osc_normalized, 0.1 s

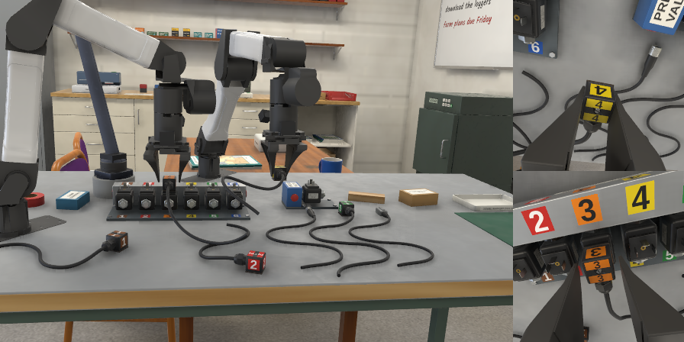R 204 -21 80, 0 0 -100, 76 65 0, 41. L 410 99 105, 6 -3 -100, 75 66 2, 27. Camera 904 -769 331, -52 82 -22, 84 54 4

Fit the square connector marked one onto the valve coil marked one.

[0.030, -0.057, 0.071, 0.000, 0.000, -0.023, -0.09, 0.000, 0.000, 0.000, 0.000, 0.000, 0.000, 0.54]
